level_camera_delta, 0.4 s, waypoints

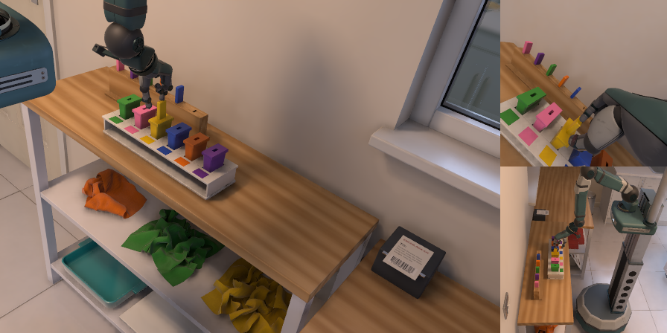R -150 571 1038, 0 99 11, 55 -9 83, 18, tips 15 23 125, 15 69 126, 6 43 74. Camera 737, 9 58 81, 99 -15 0

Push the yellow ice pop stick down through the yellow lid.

R501488501497501502502t500498499i500502500m500500500
